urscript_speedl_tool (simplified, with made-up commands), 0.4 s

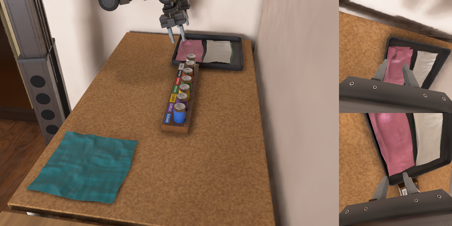R 42 572 1315, 27 96 -5, 95 -27 -17, 40. L 69 572 1505, 27 96 -4, 95 -27 -16, 40. Base. Camera 677, 0 61 80, 100 0 0

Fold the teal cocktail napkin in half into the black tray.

right: speedl(in_tool([0.008, -0.018, -0.045, -0.21, 0.01, 0.00]), a=5)
right: rq_move(163)
left: speedl(in_tool([-0.012, -0.008, -0.042, -0.21, 0.00, 0.00]), a=5)
left: rq_move(162)
set_base([0.000, 0.000, 0.000])
